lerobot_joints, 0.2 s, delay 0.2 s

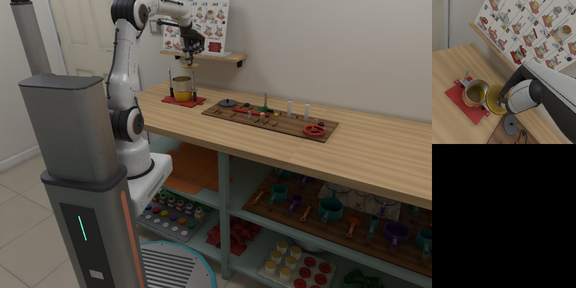R joints 2 18 82 -12 51 -15, 750 5 1090, -1 0 -100, 100 0 -1, 0, tips 22 53 176, 23 80 178, 9 64 90, -14 60 79, -31 59 73. Torso joints 468. Base. Camera -795 -582 1495, 84 25 -48, 27 -96 -3
{"j1.pos": 1.6, "j2.pos": 17.9, "j3.pos": 81.7, "j4.pos": -12.4, "j5.pos": 51.0, "j6.pos": -15.4, "grip.pos": 0, "thumb_x.pos": 21.7, "thumb_y.pos": 52.5, "thumb_z.pos": 176.1, "index_x.pos": 23.0, "index_y.pos": 79.8, "index_z.pos": 177.8, "middle_x.pos": 9.2, "middle_y.pos": 64.1, "middle_z.pos": 89.8, "ring_x.pos": -14.0, "ring_y.pos": 60.0, "ring_z.pos": 79.4, "little_x.pos": -31.2, "little_y.pos": 59.5, "little_z.pos": 72.6, "t1.pos": 468.1, "forward.pos": 0.0, "left.pos": 0.0, "turn_left.pos": 0.0}

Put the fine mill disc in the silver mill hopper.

{"j1.pos": -4.6, "j2.pos": 22.4, "j3.pos": 80.4, "j4.pos": -17.1, "j5.pos": 47.1, "j6.pos": -4.4, "grip.pos": 0, "thumb_x.pos": 23.6, "thumb_y.pos": 69.6, "thumb_z.pos": 170.6, "index_x.pos": 25.7, "index_y.pos": 63.4, "index_z.pos": 171.9, "middle_x.pos": 9.2, "middle_y.pos": 63.6, "middle_z.pos": 89.8, "ring_x.pos": -14.4, "ring_y.pos": 59.7, "ring_z.pos": 79.3, "little_x.pos": -30.7, "little_y.pos": 59.5, "little_z.pos": 72.6, "t1.pos": 468.1, "forward.pos": 0.0, "left.pos": 0.0, "turn_left.pos": 0.0}
